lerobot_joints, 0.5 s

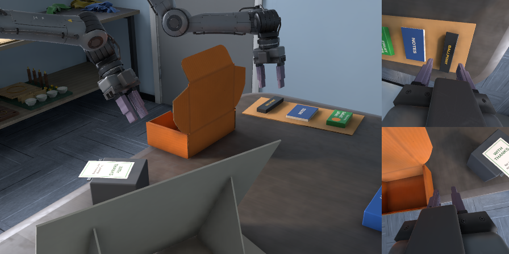R joints 59 48 -92 121 -51 -65 141, 449 -174 125, 62 -2 -79, -3 -100 0, 30. L joints 28 4 28 71 -68 -91 -48, 573 344 82, 18 -8 -98, -98 -3 -18, 60. Torso joints 453. Base. Camera 1284 -1003 631, -56 71 -42, 79 61 -3
{"right_j1.pos": 58.7, "right_j2.pos": 48.3, "right_j3.pos": -92.2, "right_j4.pos": 121.5, "right_j5.pos": -50.7, "right_j6.pos": -65.2, "right_j7.pos": 140.6, "right_grip.pos": 32, "left_j1.pos": 28.2, "left_j2.pos": 3.6, "left_j3.pos": 28.1, "left_j4.pos": 71.2, "left_j5.pos": -68.4, "left_j6.pos": -91.4, "left_j7.pos": -47.6, "left_grip.pos": 64, "t1.pos": 452.9, "forward.pos": 0.0, "left.pos": 0.0, "turn_left.pos": 0.0}

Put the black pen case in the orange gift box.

{"right_j1.pos": 58.7, "right_j2.pos": 48.3, "right_j3.pos": -92.3, "right_j4.pos": 121.4, "right_j5.pos": -50.7, "right_j6.pos": -65.2, "right_j7.pos": 140.5, "right_grip.pos": 32, "left_j1.pos": 30.2, "left_j2.pos": 6.6, "left_j3.pos": 24.3, "left_j4.pos": 63.2, "left_j5.pos": -63.9, "left_j6.pos": -89.7, "left_j7.pos": -49.7, "left_grip.pos": 64, "t1.pos": 453.2, "forward.pos": 0.2, "left.pos": -0.2, "turn_left.pos": 0.0}
